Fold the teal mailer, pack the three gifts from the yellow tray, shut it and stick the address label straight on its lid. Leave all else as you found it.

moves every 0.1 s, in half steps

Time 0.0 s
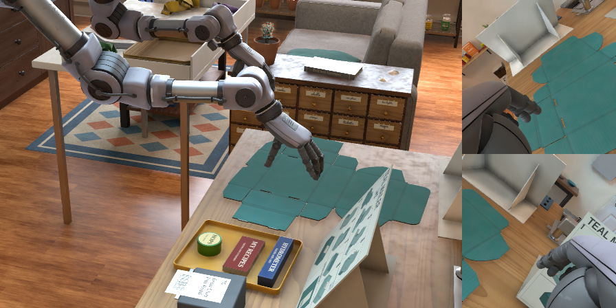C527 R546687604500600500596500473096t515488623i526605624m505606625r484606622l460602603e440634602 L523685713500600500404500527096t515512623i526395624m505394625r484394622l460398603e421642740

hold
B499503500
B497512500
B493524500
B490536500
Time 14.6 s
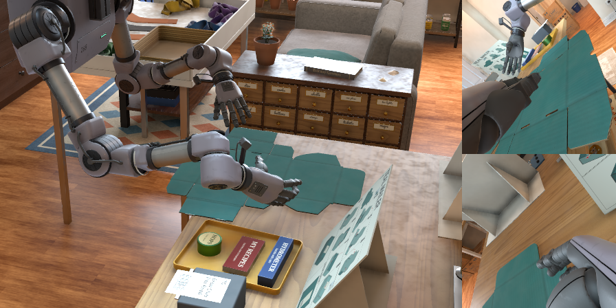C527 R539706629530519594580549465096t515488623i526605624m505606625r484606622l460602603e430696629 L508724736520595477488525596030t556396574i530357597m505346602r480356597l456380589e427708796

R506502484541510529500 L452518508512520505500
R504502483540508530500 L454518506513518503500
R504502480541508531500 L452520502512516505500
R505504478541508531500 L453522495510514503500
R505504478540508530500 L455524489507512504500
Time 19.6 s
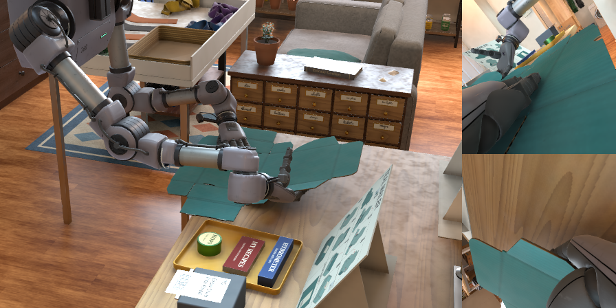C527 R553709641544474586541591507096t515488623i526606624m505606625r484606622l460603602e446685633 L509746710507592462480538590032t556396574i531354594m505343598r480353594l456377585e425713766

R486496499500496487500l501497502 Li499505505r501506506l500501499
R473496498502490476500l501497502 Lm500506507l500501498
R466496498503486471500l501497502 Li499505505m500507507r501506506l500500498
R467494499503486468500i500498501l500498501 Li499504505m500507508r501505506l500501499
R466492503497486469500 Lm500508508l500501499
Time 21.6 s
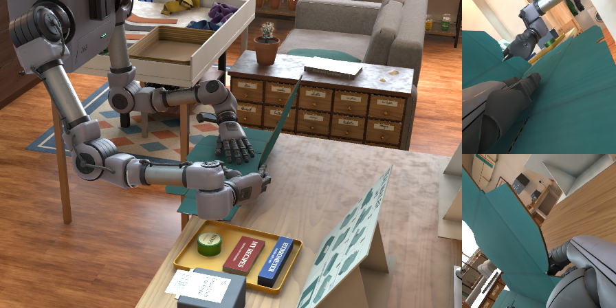C527 R517714647484515597598509515096t515488623i526606624m505606625r484606622l461599605e426697627 L509745710506592461481540590030t556396574i530357597m505346601r480355597l456378586e425713766

R469516506477492471500
R471516504478492474500 Lm500510510
R473514504475492477500 Ll500499500
R473514504472492477500
R473514504471490479500i499493502 Lm500509509
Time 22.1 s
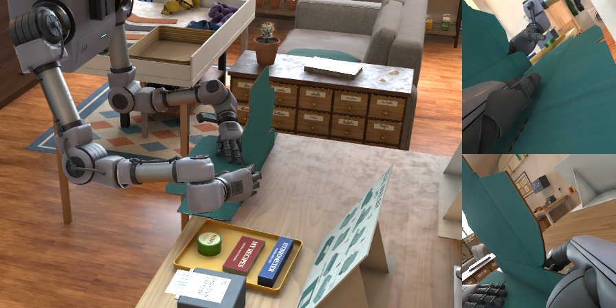C527 R510718647484541590597489522096t515488623i526606624m505606625r484606622l461599605e419701628 L509745710506592461481540590030t556396574i530357597m505346602r480355597l456377585e425713766

R473514504471490479500 Lm500510510
R475514505471488479500
R476514507471488482500 Li499505506
R476516507470488483500
R476520507470488483500
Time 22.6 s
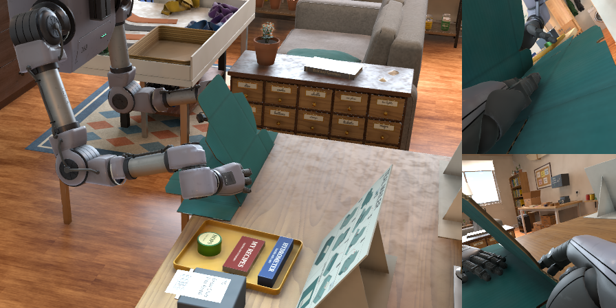C527 R504722647486568572590479537096t515488623i526604625m505606625r484606622l461599605e415704630 L509745710506592461481540590030t556396574i530357597m505346601r480355597l456378585e425713766

R478522508470488483500i500496501
R481522508471490484500 Li499504505
R487516503482494490500
R492512504493496499500i499494501 Li499504504m500511510
Ri499492502 Li499505505r501508508
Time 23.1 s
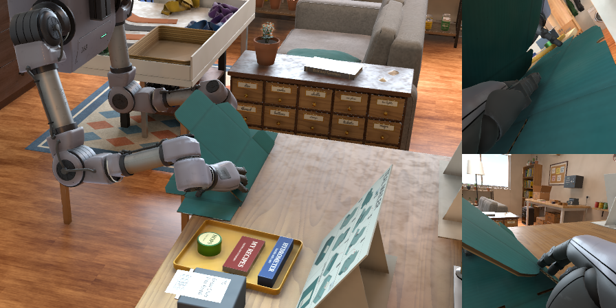C527 R502725647491580560586476546096t515488623i526606624m505608625r484606622l461599605e412706634 L509745710506592460481540590029t556396574i530357598m505347602r480355597l456378585e425713767

Ri499490503 Li499505505
Ri499488504m500498501 Li499504504m500511510
Ri499486504m500497501 Li500503503m500511510r501507507
Lm500511511
R492510504i499486503 Li500503502r501506507
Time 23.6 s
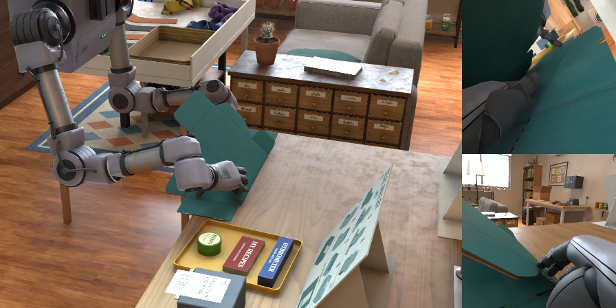C527 R503725647491579560586475546096t515488623i526604625m505606625r484606622l461599605e412706634 L509745710506592460481540590029t556396574i530358599m505347602r480356598l456378585e425713767

Li500503502
Li500503501m500510510
Li500502500m500509510r501506506
Li500501500r501507507
Li500503501m500510510r501507507
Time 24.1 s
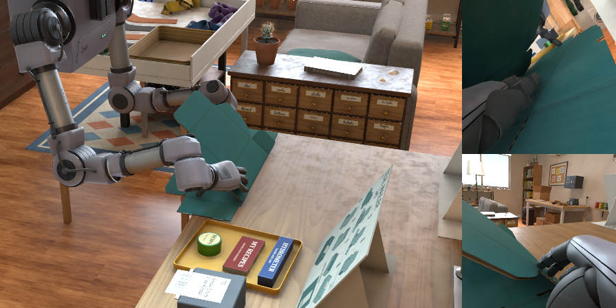C527 R503725647491579560586476546096t515488623i526604625m505606625r484606622l461599605e412706633 L509745710506592461481540590030t556396574i530357596m505346601r480355597l456378585e425713766

Li500500499m500509509r501507507
Li500501500
Li500502502m500511511
Li500502504r501508508l500502502
Lm500512512
Li500503504
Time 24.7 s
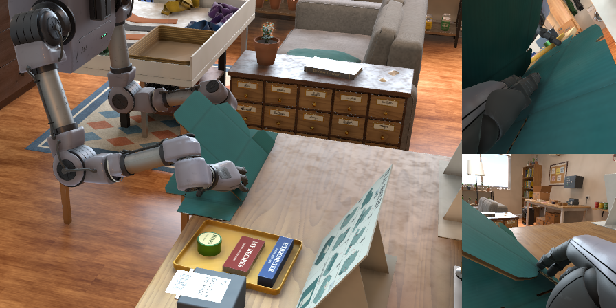C527 R503725647491580560586476546096t515488623i526604625m505606625r484606622l461599605e412706633 L509745710507592461481539590030t556396574i530356596m505346601r480355597l456378586e425713766

Li500502502m500512512r501508508l500500499
Li500502503r501508508
Li500502502
Lm500512512r501508509
Li499503503
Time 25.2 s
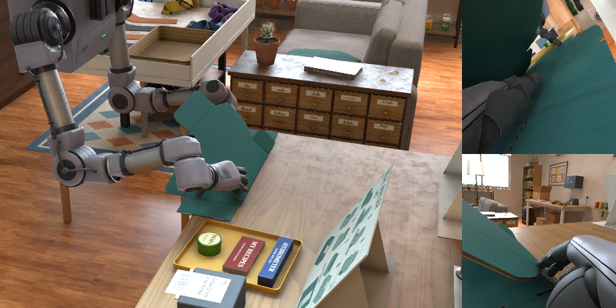C527 R503725647491580560586476546096t515488623i526604625m505606625r484606622l461599605e412706633 L509745710507592461481540590030t556396574i530357596m505346601r480355597l456378585e425713766

Li499504504
Lm500513512
hold
Lr501508508
hold
Li499503504
Lm500513512
hold
Li499503504
hold
R493508502 Li500502504m500513513
R508492494
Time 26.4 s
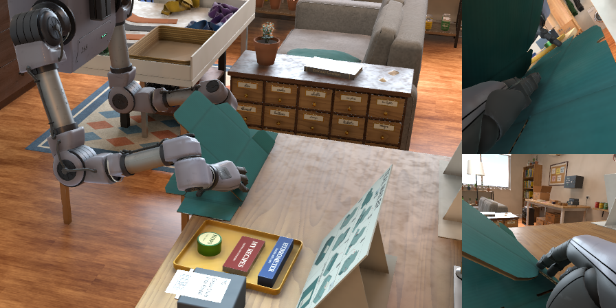C527 R503725647491580560586476546096t515488623i526603625m505606625r484606622l461599605e412706633 L509745710507592461481540590029t556396574i530357597m505347602r480356598l456378585e425713766

R525476485
R535470479m500501500 Li500501502m500513513
R535472479
R534480481i500498500 Li499503503
R534488484i500499500 Lm500513512
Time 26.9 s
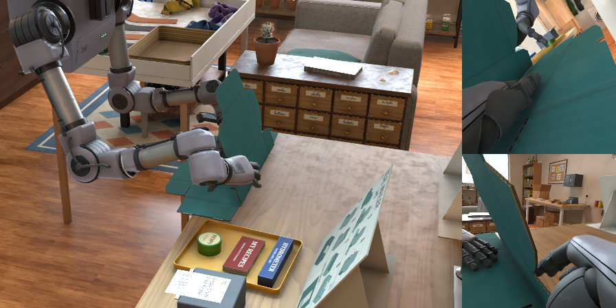C527 R511718642489580559586477546096t515488623i525592627m505606626r484606622l461599605e423700630 L509745710506592461481540590030t556396574i530357597m505346602r480355597l456378585e425713766

R524496489i500501500 Li500502502
R518500494i500502500
R513504497i500502500 Lr501507507
R514504496
R512502495i501509498 Li500501501
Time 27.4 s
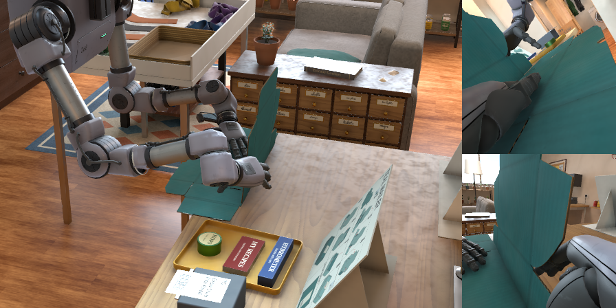C527 R517718640489580559586478546096t515488623i525595627m505606626r484606622l461599605e429697630 L509745710506592461481540590029t556396574i530357598m505347602r480356598l456378585e425713766

R512502492i501510498 L495520506
R511500478i501509498 L495508506i500501500
R509496461 L495494506i500501500
R498494446i500502499 L495482506i500501499m500511511
R484492438 L498476506i500499497
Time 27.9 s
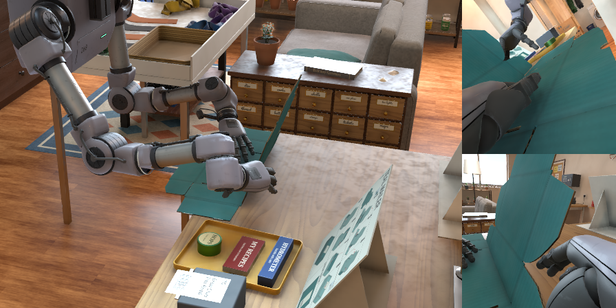C527 R520717631489580559586478546096t515488623i526605625m505606626r484606622l461599605e433692625 L509742711505593463480537591025t556396574i530360601m505352608r481361603l456378585e425713765

R475492430 L497472503r500499499
R471490425 L500468500m500505504r499494494
R470490423 L500464500m500495496
R473490432 L500468500m500492492r500496495
R483494458 L500482500m500491492r500498498
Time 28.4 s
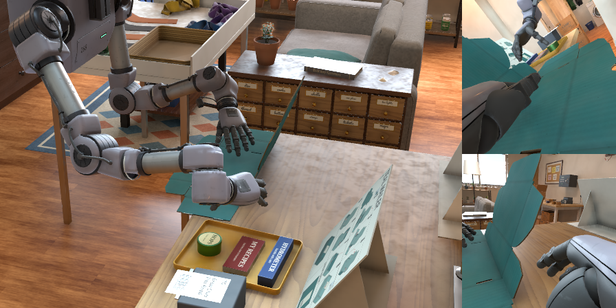C527 R513714613489580559586478546096t515488623i526606624m505606626r484606622l461599605e429686612 L509734711504594465479535591023t556396574i530360602m505356612r480357599l456378585e427713763

Lm500494493
R499502502 Lm500495495
hold
L500500500
hold
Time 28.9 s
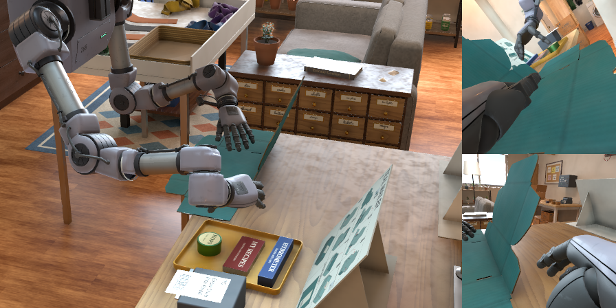C527 R511714610489580559586478546096t515488623i526606624m505606626r484606622l461599605e429685611 L509733711504594466479534592028t556396574i530360601m505346602r480355598l456378585e427713763

Lm500500499 B496500500
B483501499
Lm500500499 B467502497
B456503496
Li500497496 B454504496
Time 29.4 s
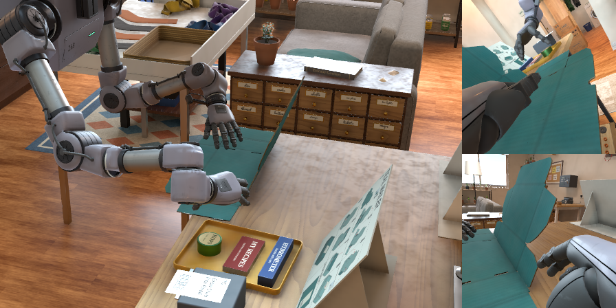C527 R499714613489580559586478546096t515488623i526606624m505606626r484606622l461599605e416685615 L497733714504594466480534592028t556396574i530360601m505347601r480355598l456378585e416713767

B459504497
B471502498
B488501499
hold
hold
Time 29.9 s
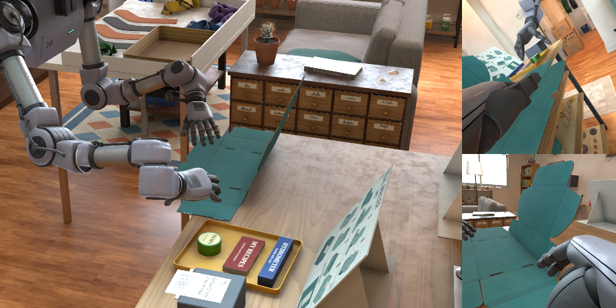C527 R485714617490580559587478545096t515488623i526606624m505606626r484606622l461599605e403685619 L484733718504594466480534592028t556396574i530360601m505347601r480355598l456378585e404713772

hold
hold
hold
hold
hold
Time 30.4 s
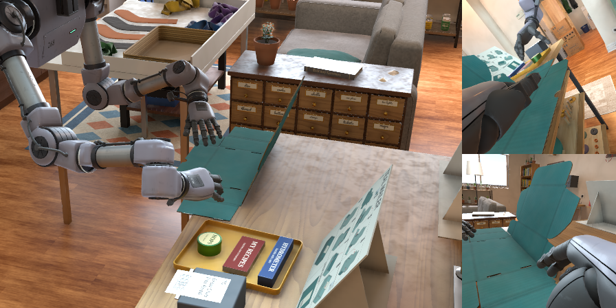C527 R486714617490580559586478545096t515488623i526606624m505606626r484606622l461599605e404685619 L485733718504594466480534592028t556396574i530360601m505347601r480355598l456378585e404713771

hold
hold
Lt500502503i500498498m500509509r500502502
Lt499509510i499508507m500551526r502522516l502508508
Lt493516516i497521516m500599506r507576519l510545520
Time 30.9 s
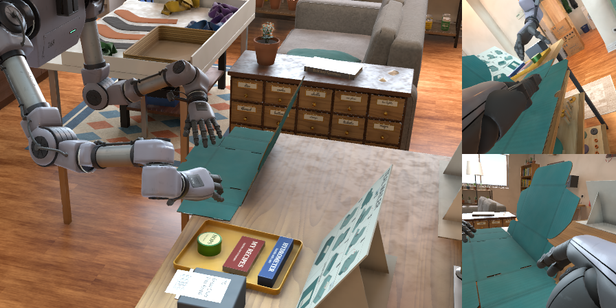C527 R486714617490580559586478545096t515488623i526606624m505606626r484606622l461599605e404685619 L485733718504594466480534592023t555398578i530361602m505360613r480360602l456379586e404713771

Lt483521516i497528519m500602458r509603481l517580498
Lt480518511m500563438r506581446l515575464
Li499512506r502535443l508542452
Lr500504470l501509468
Lt497502501
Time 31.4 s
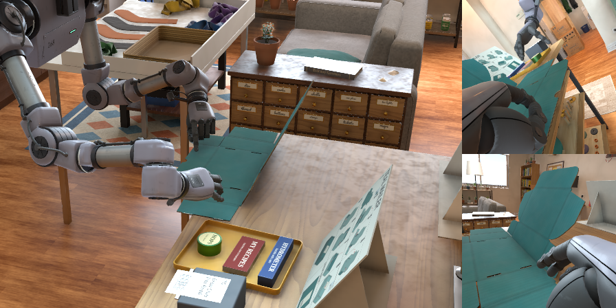C527 R486714617490580559586478545096t515488623i526606624m505606626r484606622l461599605e404685619 L485733718504594466480534592000t534421594i527389621m505460565r489463561l473464558e404713771

R502500504498498499500 L497500500497500500500m500500499r500500497l500500496
R512500530488484493500 L481506505481494505500t499501501
R523500560477470487500 L463510514463488511500t500501500
R528502577474464484500 L452512520456486513500
R528502577473464483500 L452514518453486513500
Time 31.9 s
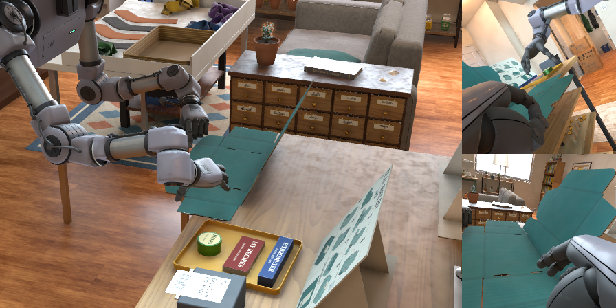C527 R490714628487588546574478563096t515488623i526606624m505606626r484606622l461599605e410686627 L478734720501584446472552581000t533422595i526390621m505460564r489463559l473464554e395713786

R527500571471464484500 L453518510453486513500
R527500571471464484500 L457524509453488510500
R529500575473464483500 L462538505451490506500
R528504577474466484500 L472550500452490502500
R532506581473466486500 L486562489454490496500
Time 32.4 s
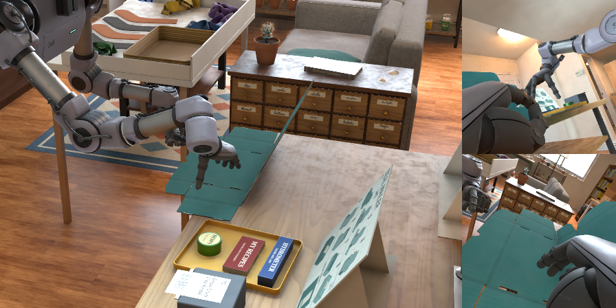C527 R498716647491598517546488588096t515488623i526606624m505606626r484606622l461599605e422687648 L467741720503553415460578547000t533422595i526390621m505460564r489463559l473464554e387710799

R535510583475468487500 L505566481459492493500
R540520584485478490500 L530546473469496493500
R540530577492488494500 L549526468482498493500
R533542551 L556512466491500498500
R524548525 L553506471496500499500
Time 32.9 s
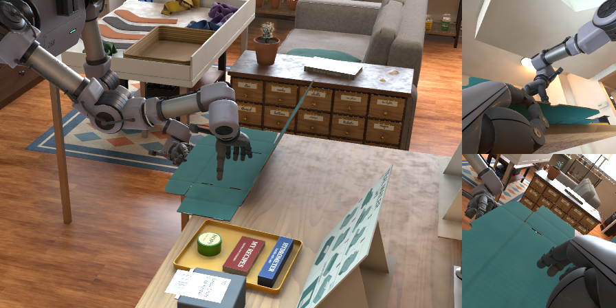C527 R508723667497600503528498596096t515488623i526606624m505606626r484606622l461599605e430682666 L476751712510530405463590524000t533422595i526390621m505460564r489463559l473464554e405712787

R511534509 L531502481
hold
R499502502500500500500 L499502502
hold
hold
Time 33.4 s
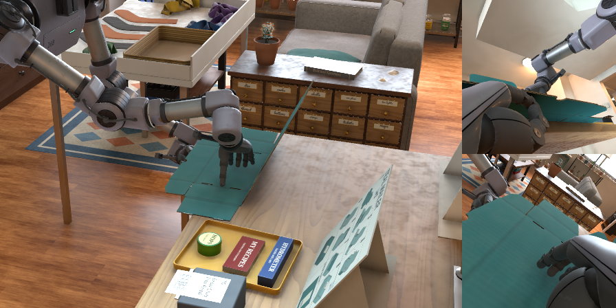C527 R509727668497600503528498596096t515488623i526606624m505606626r484606622l461599605e431681666 L480752710510529405463590523000t533422595i526390621m505460564r489463559l473464554e410712784

hold
hold
R498510499
R501518498
R501520498
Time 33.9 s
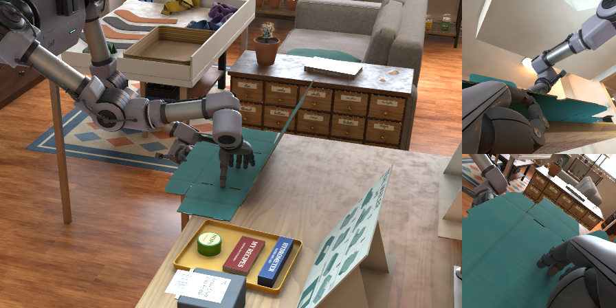C527 R510729668497600503528498596096t515488623i526606624m505606625r484606622l461599605e431681666 L480752710510529405463590524000t533422595i526390621m505460564r489463559l473464554e410712784

R500520500 L500498500
R498520499 L500492500
L499482502502500501500
L496464505510504513500
Rt498501500 L492446506517506524500
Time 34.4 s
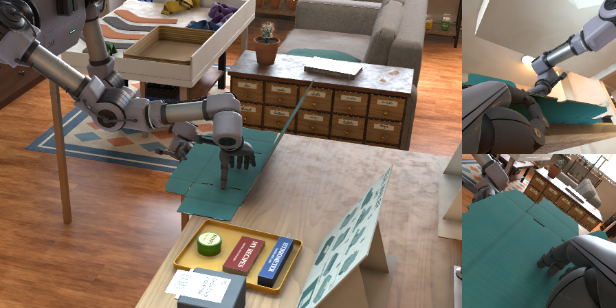C527 R510729668498600504528497596096t516487623i526606624m505607624r484606622l461599605e432681666 L480748710508532406460588527000t533422595i526391622m505460564r489463559l473464554e406712786

L498438506520504529500
L506438502521502528500i500497499
Rt498502501m500498502 L514440499522500526500
L519446495523500522500
L525452495526498519500
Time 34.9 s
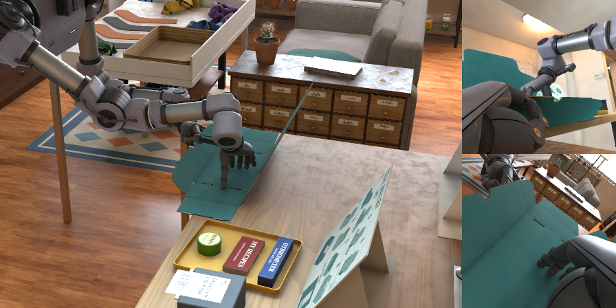C527 R510729668499600504528497596096t516487623i526606624m505607625r484606622l461599605e431681666 L481733711495552415441567544000t533422595i526395623m505460564r489463559l473464554e396713788

Rt497502500 L529460496531498515500
R494520501m500498502 L532466495534498512500
L535474495533500507500i501493497
Rt497502501m500497502 L537480496534504499500i501492497
L540486499535508495500i501491496
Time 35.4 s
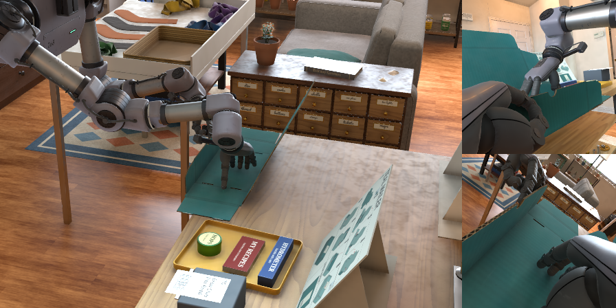C527 R510729668499600504529496596096t516488623i526606624m505607625r484606622l461599605e431681666 L489726711490574434436546561000t533422595i526396623m505460564r489463559l473464554e402713776

L540490499533510494500i501490496
L540494502532512493500i501489495
Rt496502500 L540500502530518488500i501490496
Rm500496501 L540506502525522485500
L537510502521526484500i501494497
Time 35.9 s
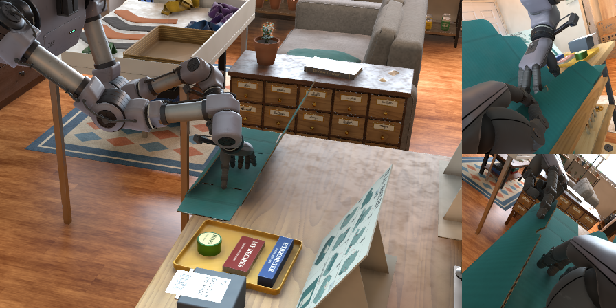C527 R511729668499600504529496596096t516488623i526606624m505607625r484606622l461599605e431681666 L500725712491590458450533580000t533422595i527386619m505460564r489463559l473464554e418710767

L532512503517524486500i501494497
Rm500496502 L520508501510514490500
Rm500496502 Li500496499
Rt496502500 Li500497499
Rt496500499
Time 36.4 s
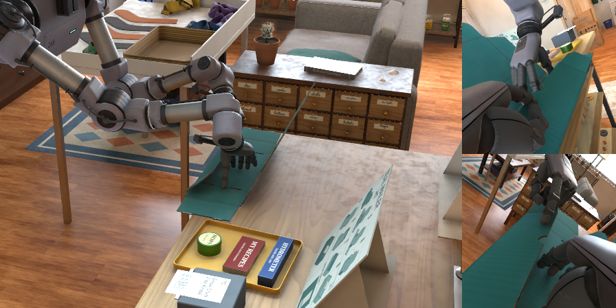C527 R511729668499600504530496595096t515487622i526606624m505607625r484606622l461600604e431681666 L504726713494594465463530588000t533422595i527384619m505460564r489463559l473464554e424708766

Rt496499499 L501506498503500503500i500499500
Rt497498498 Li500500501
Rt498498498m500495502 Li500501501
Rt499498499 Li500502501
hold
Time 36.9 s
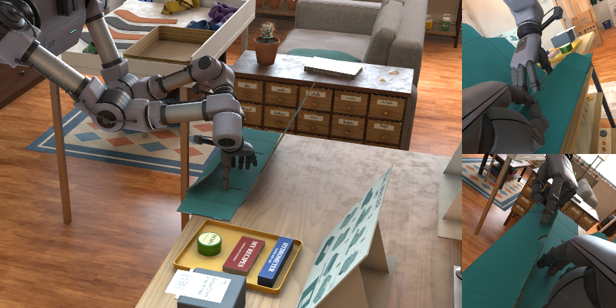C527 R511729668500600505529495596096t512485620i526606624m505607625r484606622l461600604e431681665 L505726713493593465463530588000t533422595i527385620m505460564r489463559l473464554e424708766

Rt501499500 Li500502501
Li500502501
Rt502499500 Li500503501
hold
Li500504501
Rt502499500 Li499506502
Li499507502
Rt503499500 Li499508503
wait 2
Li499509503
hold
Rm500495503 Li499509503
Li499510503
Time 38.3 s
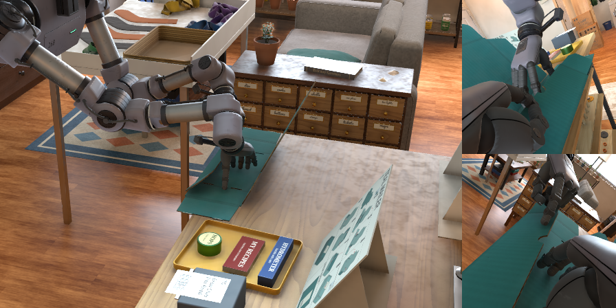C527 R511729668499600505528495596096t515484621i526606624m505607625r484606622l461600604e431681665 L505726713493593465463531588000t533422595i527388620m505460564r489463559l473464554e424708766

hold
Rm500494502
Li499510504
hold
Rm500494501 Li499511504
hold
Rt500501500
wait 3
Li499511503
Rm500493502
Rt500501500 Li499512503
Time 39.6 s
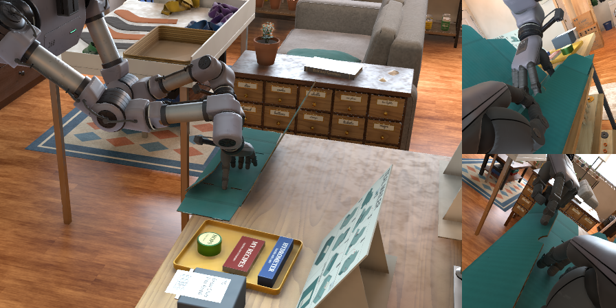C527 R511729668499600505529495596096t515484620i526606624m505607625r484606622l461601604e431681665 L505725712494593464463531588000t533422595i526390621m505460564r489463559l473464554e424708766

hold
hold
Li499510503
hold
Rt499500500
hold
Rm500493502
hold
Li499509503
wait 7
Rm500492503
hold
hold
hold
Rt500500501
hold
Rm500493502 Li499509503
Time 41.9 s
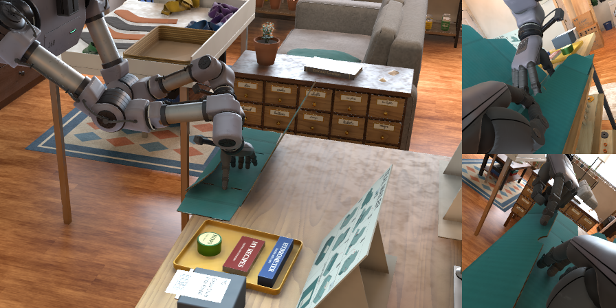C527 R511729668500600505529495596096t515483620i526606624m505607626r484606622l461601604e431681665 L505726713494593464463531588000t533422595i526390621m505460564r489463559l473464554e424708766

Rt500501500
hold
hold
Rm500493501
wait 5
Li499509502
hold
hold
Rm500492503
Li499509503
hold
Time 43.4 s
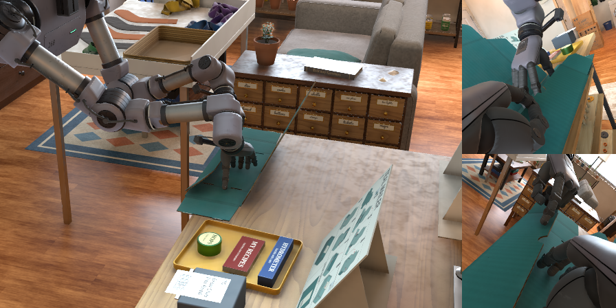C527 R511729668500600505529495596096t515484620i526606624m505607625r484606622l461601604e431681665 L505726713494593464463531588000t533422595i526390621m505460564r489463559l473464554e424708766

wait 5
Rm500492502
hold
L495512503505496504500i499509503
L485508503498488509500
L473504501492480516500
L463502501488476518500
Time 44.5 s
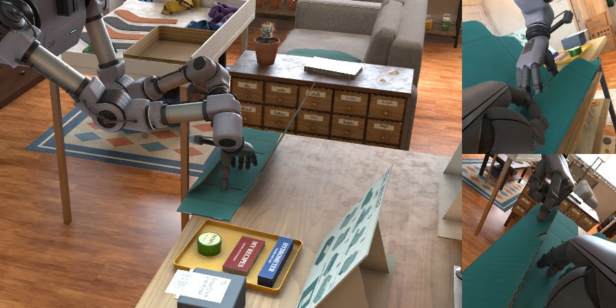C527 R511729668500600505529495596096t515483620i526606624m505606625r484606622l461601604e431681665 L502725713491591459452532582000t533422595i526397623m505460564r489463559l473464554e421709767

L461500497485478516500i500504502
L460504498480482515500
L460508498474486512500
L462512500470488509500i500499500
L462514500471490507500i500497499
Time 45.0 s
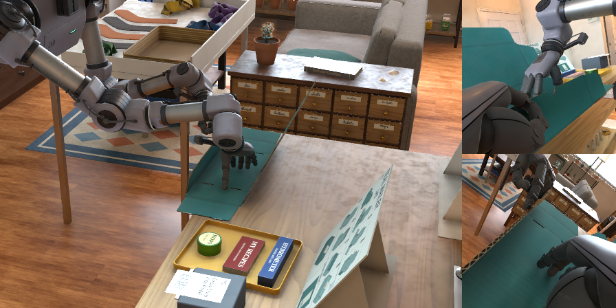C527 R511729668500600505529495596096t515483620i526606624m505606625r484606622l461601604e431681665 L492725711490578438437543564000t533422595i525400625m505460564r489463559l473464554e406713773

L466514501474492507500i501495498
L472514500478496505500i501495498
L477516502480498499500i501493497
L479516503480500496500i501494498
Rm500493502 L479518503481502495500
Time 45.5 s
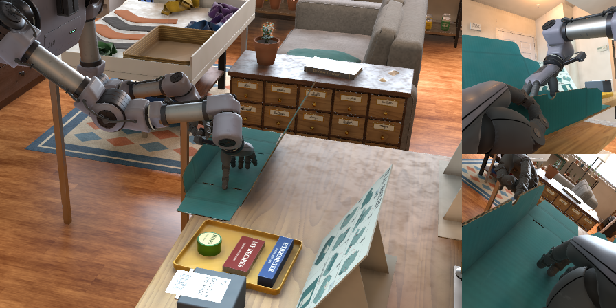C527 R511729668500600505529495596096t515483620i526606624m505606625r484606622l461601604e431681665 L486728711492563423435555552000t533422595i526391622m505460564r489463559l473464554e397713782

L479520503482502493500
L487514503489500494500
hold
hold
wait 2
L494502501
